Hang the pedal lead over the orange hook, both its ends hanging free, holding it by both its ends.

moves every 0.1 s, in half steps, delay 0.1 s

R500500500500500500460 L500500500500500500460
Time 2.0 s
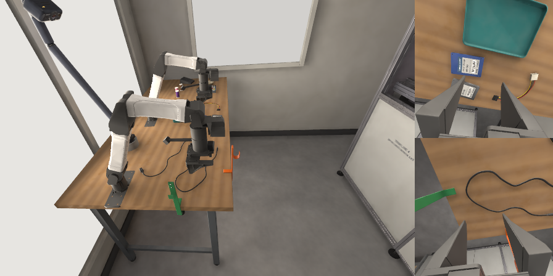C537 R479643388497600501499499600075 L481645536498600499501501600075

R496500501500502500460 L502500492498504499460
R487500503498504499466 L506500479497510497472
R476500504498508499500 L511502461496520493500
R467498506499510498500 L517502440492530490500
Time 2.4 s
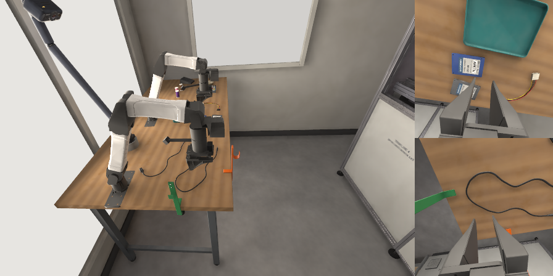C537 R478644388496600501501499600034 L481645534499600498504502600034

R462496508498512493500 L521502425489538489500
R458494511496512493500 L520500419489542489500
R456496511496514493500 L523498415487542486500
R454498510498514493500 L528498412488542484500
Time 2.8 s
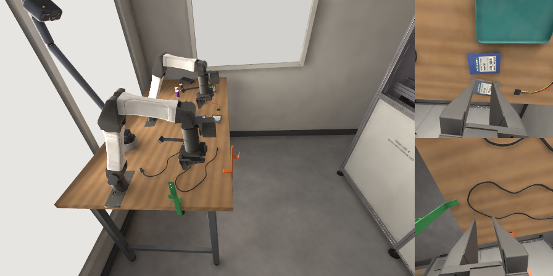C537 R470644390498600499509501600034 L484645519505599491530507595034

R452500509497514495500 L529504409485542486500
R449500511495512495500 L529508409485544486500
R449502513495512495500 L528508406485544486500
R449502511496514493500 L527506404485544486500
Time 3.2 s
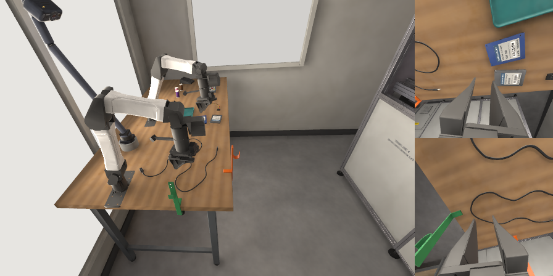C537 R461644392500600498517502598034 L489645504510598481554511583034

R449504511498514493500 L527504402485542486500
R449506511498512493500 L527506402485542486500
R447508512498512493500 L528508400483542485500
R444508514498512493500 L529510396483542485500
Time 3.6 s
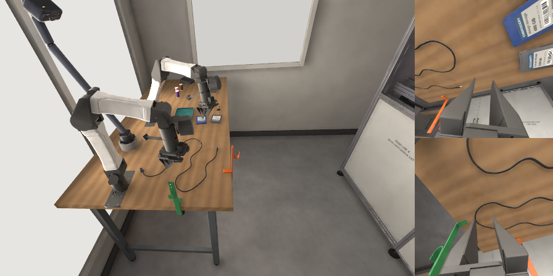C537 R453645394503600497524502597034 L492646489512595471572511568034

R444510514498510493500 L529512394483542485500
R442512513498510493500 L530516392484542483500
R442514513498508493500 L528516392482542483500
R443516511498506493500 L526516391481542485500
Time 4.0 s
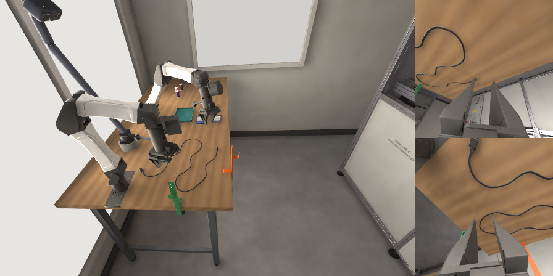C537 R442647397506600496531502595034 L497647471512590459588509546034

R443518511498504493500 L527518389481540485500
R440520513498504493500 L526522385480540482500
R442524513500500494500 L522528390482538483500
R447526510500498494500 L522528398483534485500
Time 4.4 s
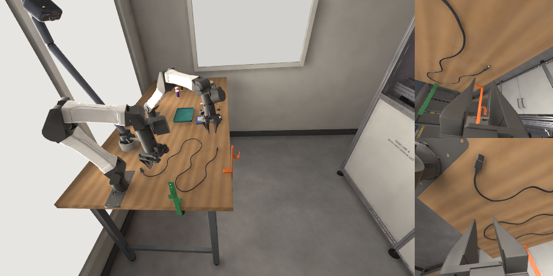C537 R432650400510599495533501594034 L501650452510584446597503523034

R457528505500498494500 L519528416487528488500
R468524504499498496500 L511528437490522491500
R481518501 L501524459495516496500
R491510502501498498500
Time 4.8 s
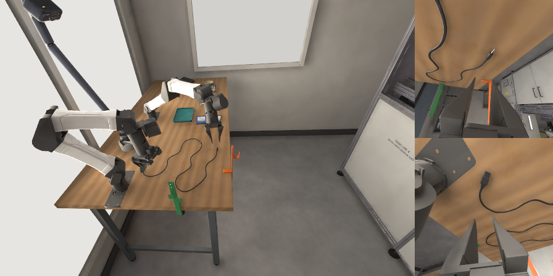C537 R424654401513599496531500595034 L505653438508578438600496508034

R498506499 L495514488
hold
hold
R499514498 L491524489499502502500
R499532496498498499500 L491542479499498502500
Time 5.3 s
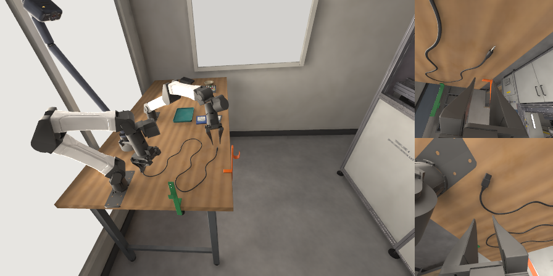C537 R424654401513599496531500595034 L506654437508578437600495506034

R499546496 L489552474501496504500
R502550494 L492542475
R503546497500498500500 L500530477499498498500
R503538497 L500536484
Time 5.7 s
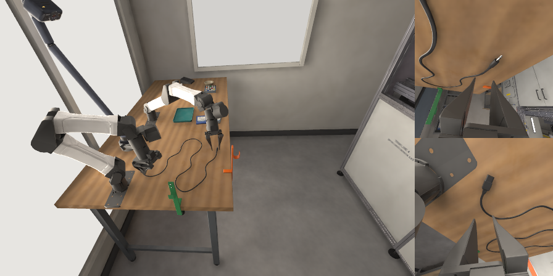C537 R424662401513599496530500595034 L505661433508577437600496508034

R501530498 L497544489
R501524498 L495540488
R499522498 L497534489
R499520498 L498534491
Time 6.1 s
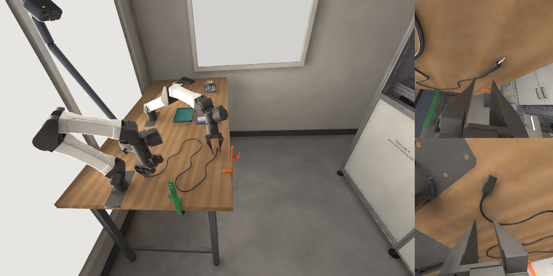C537 R424667401514599496530500595034 L505665431508577437600496508034

R498520499 L502530494
R498518499 L499536496
R498514499 L496538499
R498514499500500500472 L496538499503500503472
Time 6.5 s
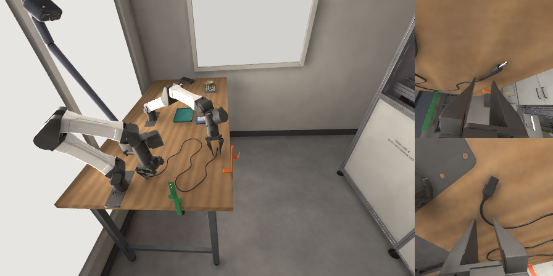C537 R424669401514599496530500595034 L505666430509577437600495508034

L496538499
R502514507504500499500
hold
R500514508504500499497
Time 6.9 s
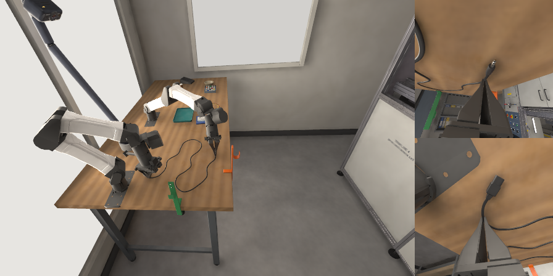C537 R424669399513599494530502595004 L504667430506577436600498507003

hold
R500514506504500499506
hold
R498514506504500501497
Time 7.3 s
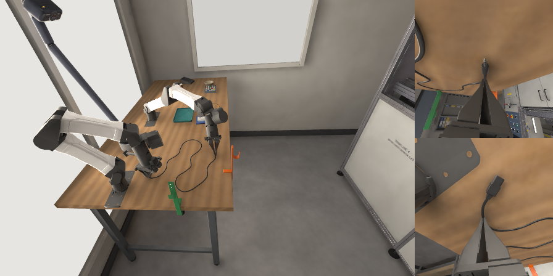C537 R424669400514599494529501596003 L504667430506577436600498507003

hold
hold
R498514508504500501505
hold
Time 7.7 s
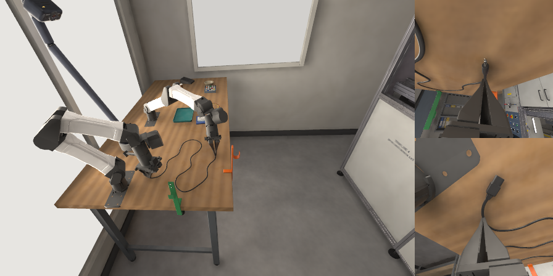C537 R424669400514599494529502596001 L504667430506577436600498507003

hold
hold
R500500500500500500500 L500500500500500500500
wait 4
R501498502 L500498500
R506494502501500498500 L499494498501500498500
R512484501501498496500 L497484497499502496500
R520474503502498494500 L497474497498502493500
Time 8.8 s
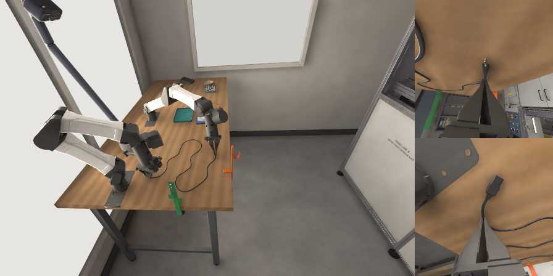C537 R425668399514599494529502596003 L503666430506577436600498507003

R532464505503496490500 L495456495498504491500
R541454503503496488500 L496438491495506486500
R548444501504496487500 L495420488494506484500
R552434498502494486500 L495406486493506479500
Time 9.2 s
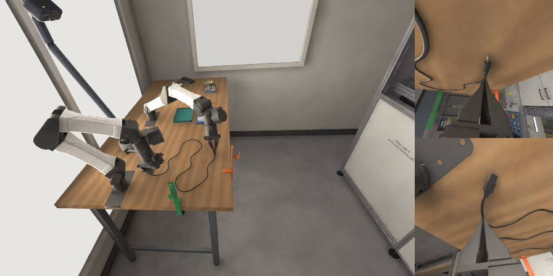C537 R430662400520598496527499596003 L503663430507576436600495505003

R561426498502492484500 L494396486492508477500
R569418496501492482500 L489396489492508475500
R576410494500490477500 L486396490492508475500
R581404493499488475500 L486394492492508475500
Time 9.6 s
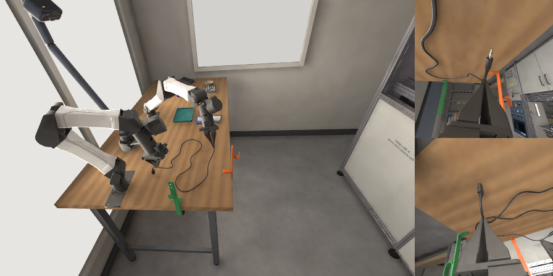C537 R441649399531595497523496597002 L502647428514572432599483502003

R584400490497488472500 L486390492493510473500
R583400484495488472500 L483388495493510471500
R585402478493488471500 L480386499493508471500
R584404473490488470500 L478384504492506471500
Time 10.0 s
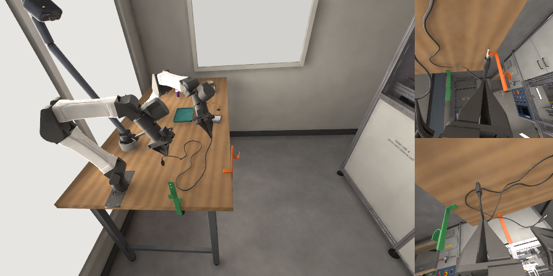C537 R457631397548588498514495599002 L499630426520567428595468497003

R587404470488488468500 L479388509492506471500
R590402467486490467500 L480392511493506471500
R590400459484490467500 L482396514493504471500
R589400456482492466500 L483400516493504471500
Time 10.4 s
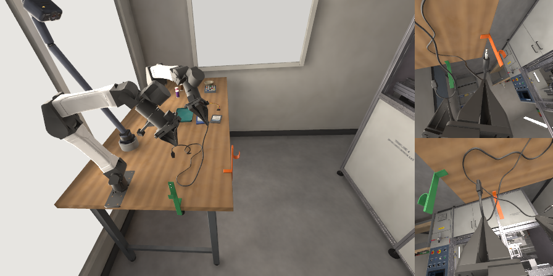C537 R470617392561579496508500600002 L497615428527561425589455496003

R587400449480492466500 L484400520493504471500
R585400447479494465500 L488398522493502471500
R585400440474496466500 L487398523494502469500
R582398436472496467500 L487400525494500469500
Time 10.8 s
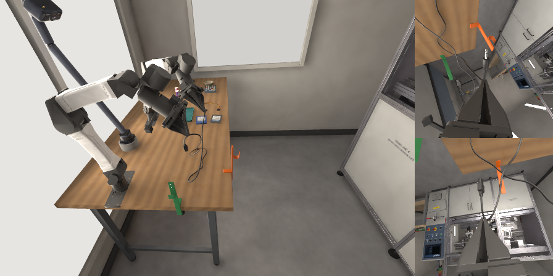C537 R486598382577563489504513599002 L495598431535553423581441496003

R578398428469498469500 L486402529494500469500
R571400422469500471500 L487406534494498469500
R564402418466502472500 L490410537494498469500
R559404415464502473500 L491414539494498469500
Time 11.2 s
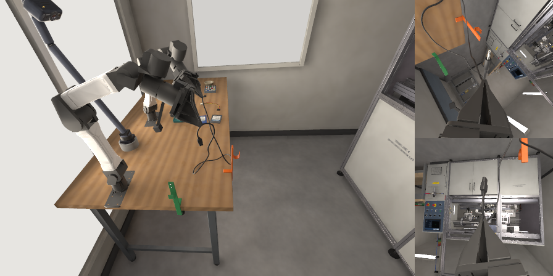C537 R499581369587546480506531595002 L493583437544545422570428498003

R549408414463504475500 L493418542496496470500
R539414413462506479500 L494420544498494470500
R531416409460508481500 L499422549498492468500
R526420406457508484500 L502424554498490468500
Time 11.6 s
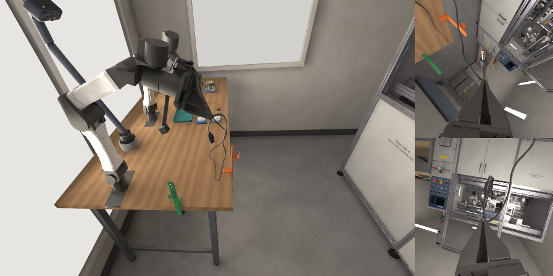C537 R506568356590531471512548587002 L493572443551537423559419500003

R518424403458510488500 L504428559498488470500
R510430405458512493500 L507430564500486471500
R501434405457514497500 L512434570500484469500
R495440405457514498500 L517436573502482469500
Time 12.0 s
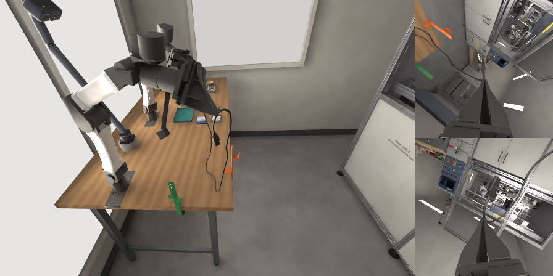C537 R509555337589515458520570568002 L493560453562527427543410503003

R489446406458514503500 L523440575502480471500
R484452406459516507500 L527442576504478472500
R483456412460516510500 L532450579506476472500
R484462417459514512500 L540454582506474472500
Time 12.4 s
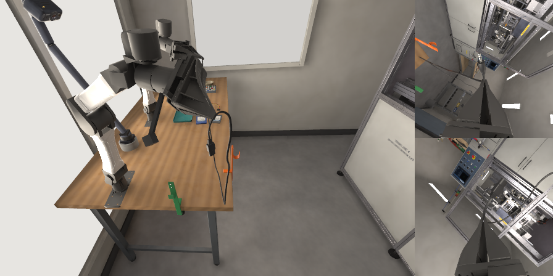C537 R506547321585508447521586546002 L498552465574518435527404505003

R484468421461514512500 L547458584506472472500
R490472425463512515500 L556460584506470472500
R498478431465510513500 L562464584507472475500
R505484437468508512500 L569468581506472477500
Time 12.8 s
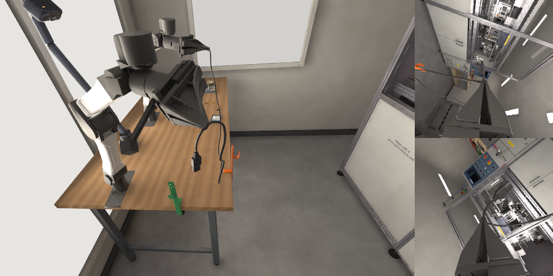C537 R504543309580504441514595526002 L506547477584510447514401504003

R512490443470508510500 L575480573506474479500
R518490451473506509500 L580490564505474481500
R522490458476504506500 L580492557504478485500
R522492465478502504500 L573492551504480487500
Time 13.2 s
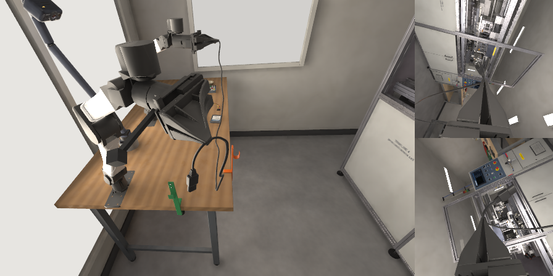C537 R505542299577501436506599508002 L518543490592500461501400502003

R523492469481500501500 L564488547504482487500
R523494475484500500500 L556486538502486486500
R524494482486500498500 L545484531501490488500
R522496487488500497500 L537486525501492490500
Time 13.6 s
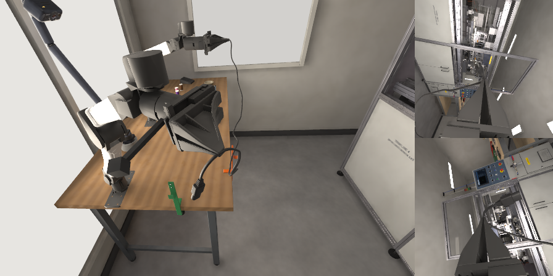C537 R510543293577496436503600497002 L531544497595495471495400499003

R515494490 L526488518500494492500
R510492492495498496500 L520490510
L513492506
hold
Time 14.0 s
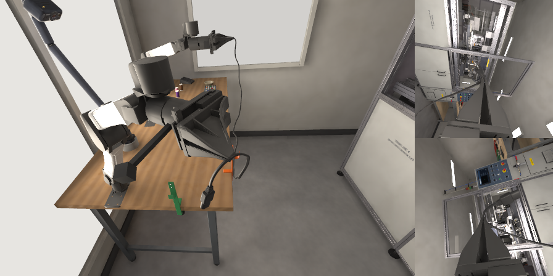C537 R512543292577493437504600494002 L535543499596493473492400499003

L507492506
hold
R505496497
hold
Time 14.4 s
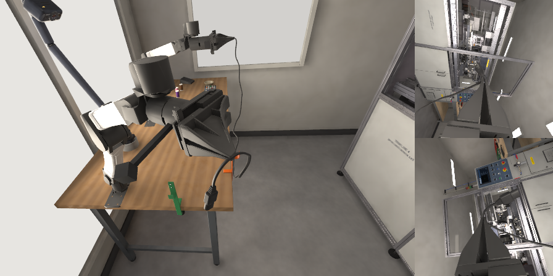C537 R512542292577493437504600494002 L535543499596493473492400499003

hold
R504496495496500499500
hold
R505496497
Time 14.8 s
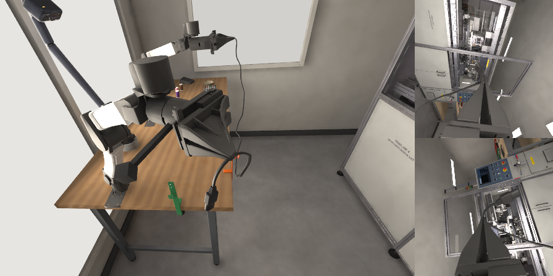C537 R512542292577493437504600494002 L535543499596493473492400499003

hold
hold
hold
hold
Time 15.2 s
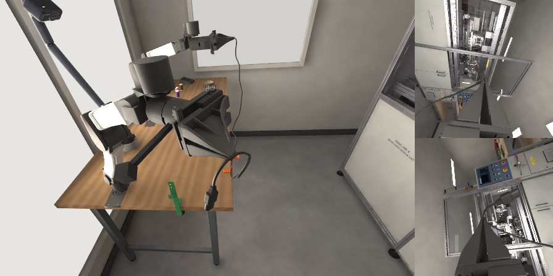C537 R512542292577493437504600494002 L535543499596493473492400499003

hold
hold
hold
hold
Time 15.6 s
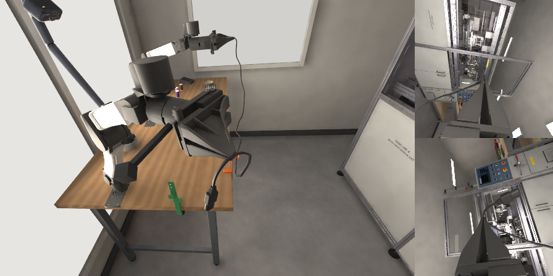C537 R512542292577493437504600494002 L535543499596493473492400499003

hold
hold
hold
hold
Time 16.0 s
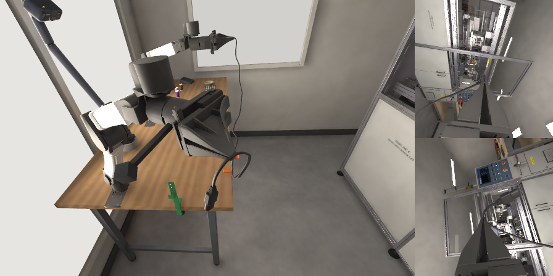C537 R512542292577493437504600494002 L535543499596493473492400499003

hold
hold
hold
hold
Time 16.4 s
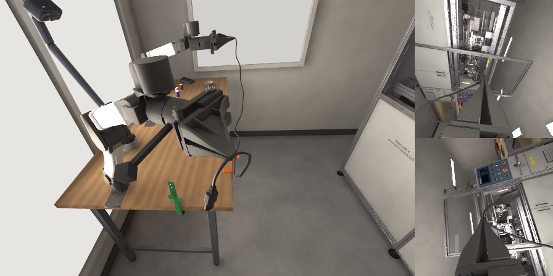C537 R512542292577493437504600494002 L535543499596493473492400499003

hold
hold
hold
hold
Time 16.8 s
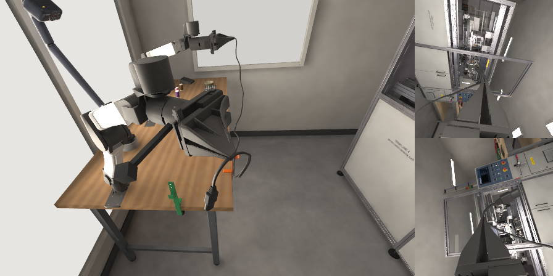C537 R512542292577493437504600494002 L535543500596493473492400499003

hold
R507516496 L507512504
R509536496498500499500 L508532502501498498500
R505558497501500504500 L507556504501498502500
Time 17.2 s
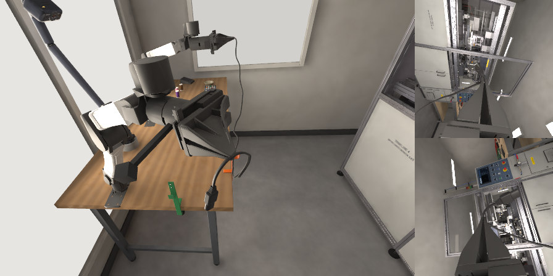C537 R513544292577492437505600493002 L536544499596492473491400499003

R495552503503500505500 L500556508
R488538507501500502500 L491542510502498501500
R483524508500500500500 L484528512501498498500
R483522510500500500500 L482524514500498500500
